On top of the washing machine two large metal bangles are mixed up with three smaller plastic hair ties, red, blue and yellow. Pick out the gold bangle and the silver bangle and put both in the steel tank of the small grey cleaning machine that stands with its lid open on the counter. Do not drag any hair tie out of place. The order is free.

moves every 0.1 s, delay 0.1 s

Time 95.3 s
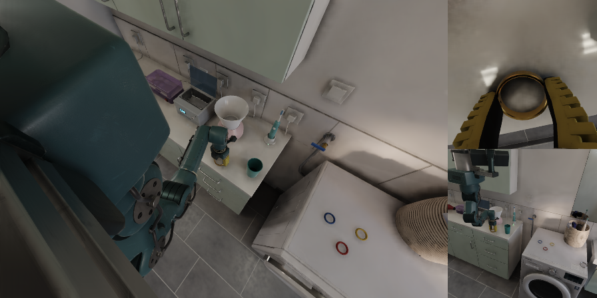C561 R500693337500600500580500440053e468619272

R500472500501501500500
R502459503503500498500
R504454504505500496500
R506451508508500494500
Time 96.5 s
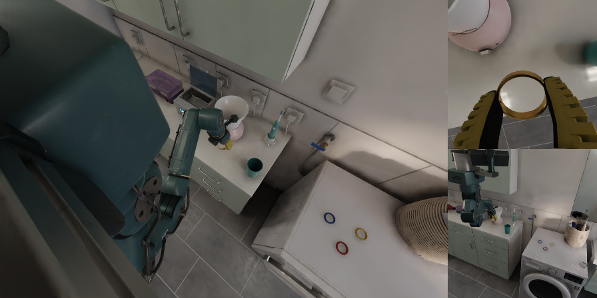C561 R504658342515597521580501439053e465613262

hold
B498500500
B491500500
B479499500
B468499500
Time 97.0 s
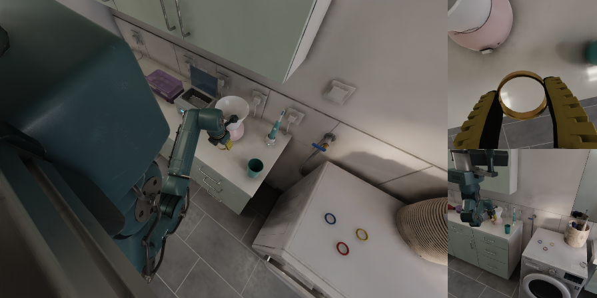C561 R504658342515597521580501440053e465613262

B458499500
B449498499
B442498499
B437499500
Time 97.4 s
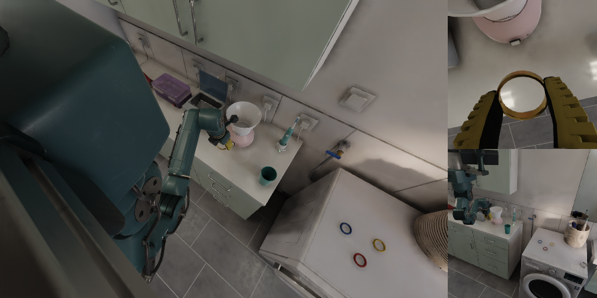C561 R504658342515597521580501439053e465613262

B434498500
B433498499
B433498499
R501500501500500499500 B435498500
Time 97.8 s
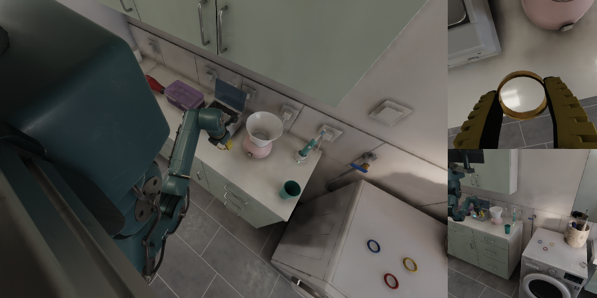C561 R504658342515597521580501439053e468613260

B439498500
B446498500
B453499499
B462499499
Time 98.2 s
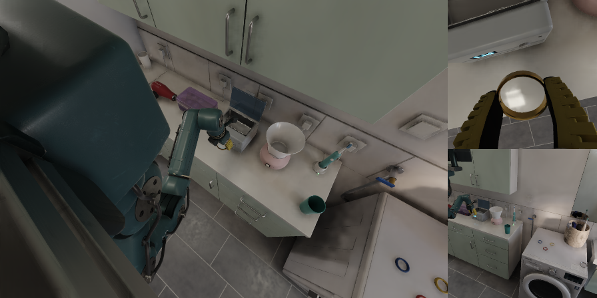C561 R504658342516597521580500439053e467613261

R501499500 B471499500
B482499500
hold
hold
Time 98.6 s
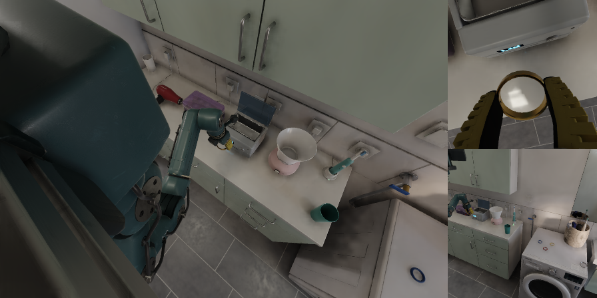C561 R504658342516597521580500439053e465613262

hold
hold
hold
R510500513
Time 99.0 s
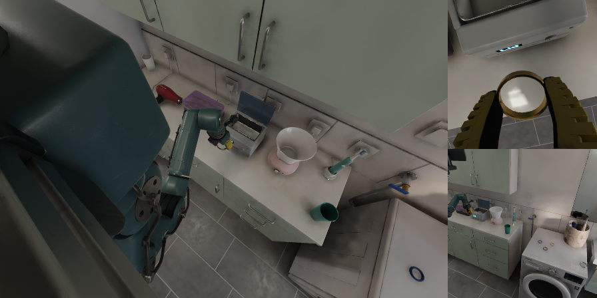C561 R504658342516597521580500439053e465613262

R521500528499500501500
R530498540499500501500
R532498542498500501500
R533499544
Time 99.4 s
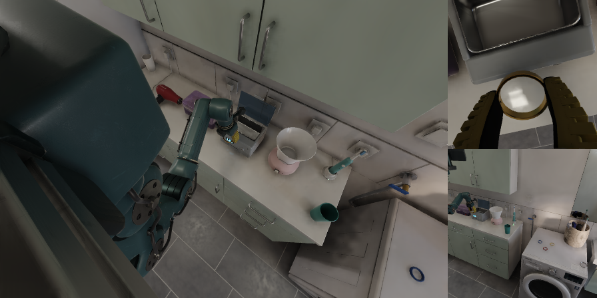C561 R513658354514597519580500439053e469613275

R534500545499500501500
R531506541497500502500
R527512536496499503500
R517523523493499505500
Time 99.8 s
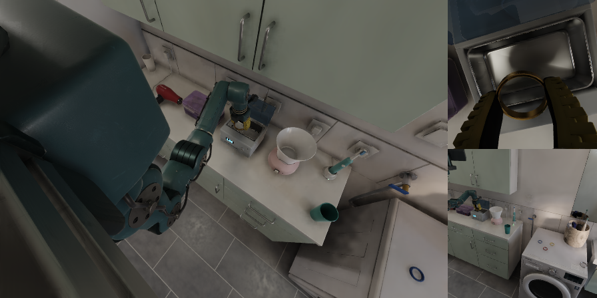C561 R527660372511598515580500440053e479606298

R507532510491500506500
R501534502492500506500
R499531499494500505500
R500526499496500503500
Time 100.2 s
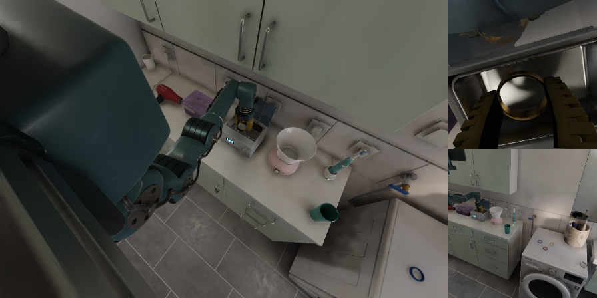C561 R530673377502600503580500440053e487599314

R499520500
R499511500
hold
hold
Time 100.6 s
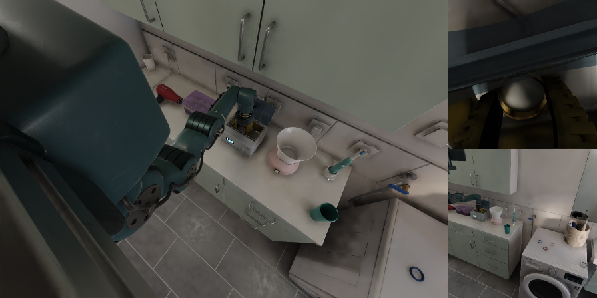C561 R530680376501600501580500440053e489598318

hold
R500500500500500500520
hold
hold
hold
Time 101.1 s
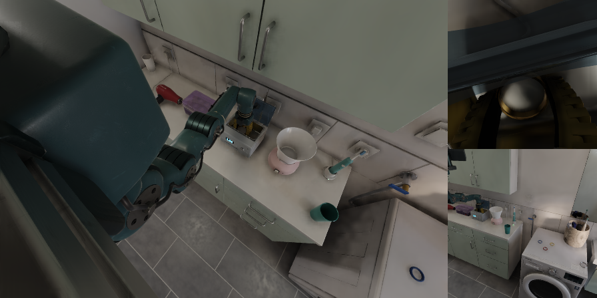C561 R530680377501600501580500440068e489598318

hold
hold
R500492500501500500500
R501478500502500498500
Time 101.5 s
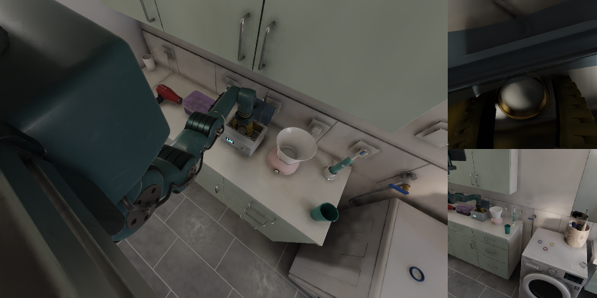C561 R530678376501600501580500440070e488598317

R501464499506500496500
R499457496509500493500
R496461484510501493500
R491473470508501495500
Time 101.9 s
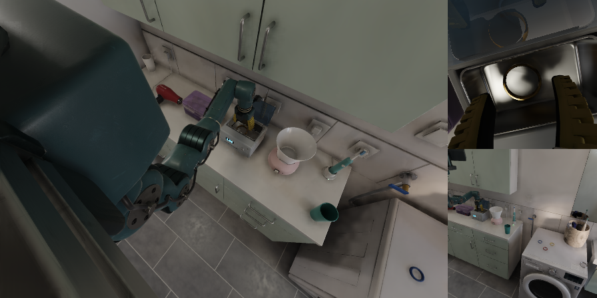C561 R530664375508599511580500440070e484601309

R488487457504500497500
R486495453502500498500
R489498452501500498514
R494500450501500499500
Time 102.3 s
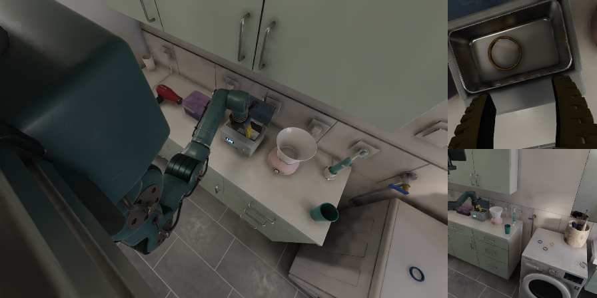C561 R524658358513597518580500439070e476609288

R500500450501500499500
R504500450501500499500
R505500453
R505501457500500499500
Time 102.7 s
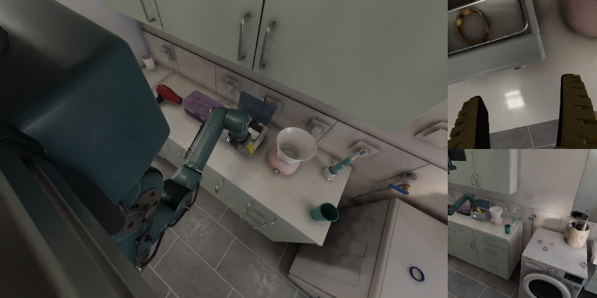C561 R525658334515597520580500440085e468612266

R503500470
R501501485500500500500
R501500497
hold
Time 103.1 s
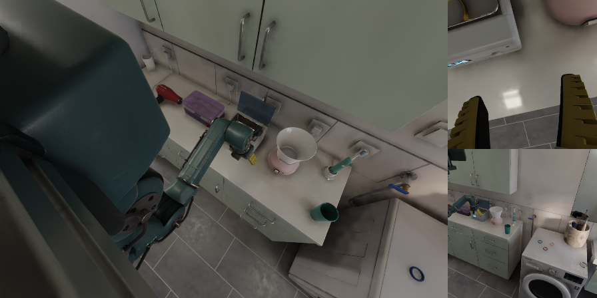C561 R525658326515597521580500440085e465612261

hold
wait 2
B503501500
B507501500
B511500500
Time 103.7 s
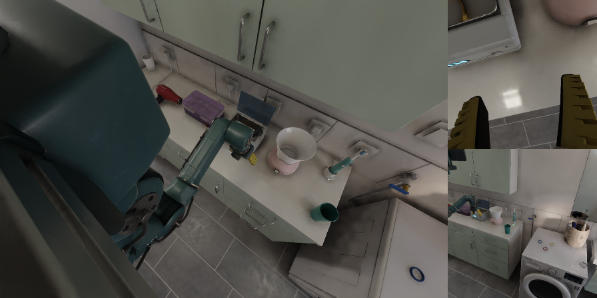C561 R525658326515597521580500440085e465612261

B515500500
B519501500
B524501500
B528501500
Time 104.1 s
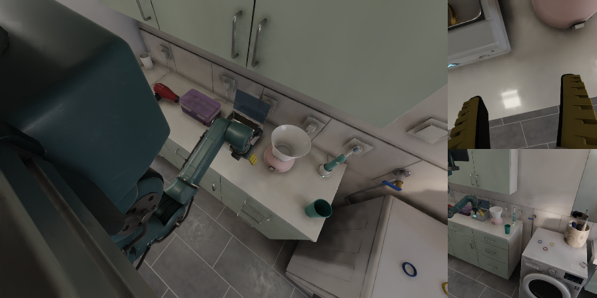C561 R525658326515597521580500440085e464612262

B533501500
B537501499
B540501499
B543501500
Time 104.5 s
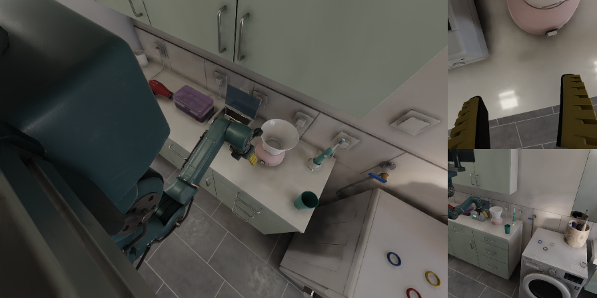C561 R526658326515597521580500440085e465612261

B547502500
B551502500
B555502500
B558502499
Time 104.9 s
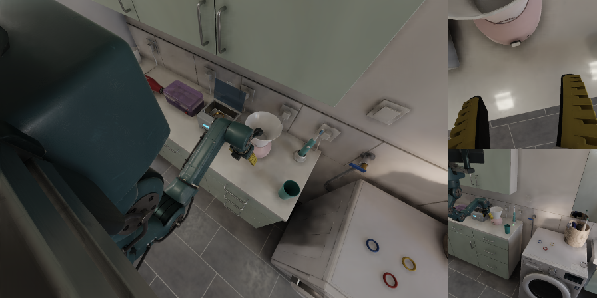C561 R525658326516597521580500440085e463612263

B560502499
B562502500
B565502500
B568502499
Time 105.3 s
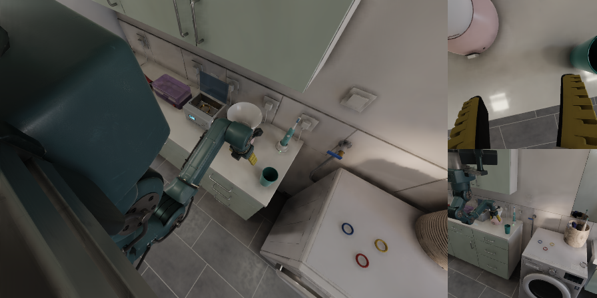C561 R525658326515597521580500440085e465612261

B570503499
B571503500
B573503500
B574503499
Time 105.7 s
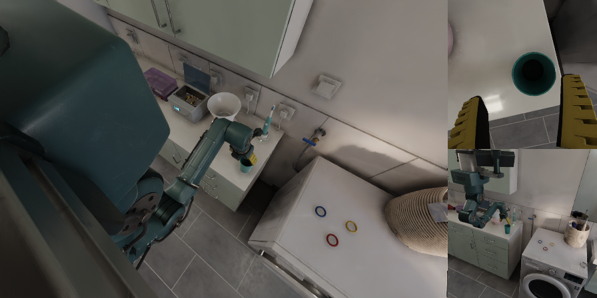C561 R525658326515597521580500440085e462612263

B575502499
B576502500
B576503500
B576504499
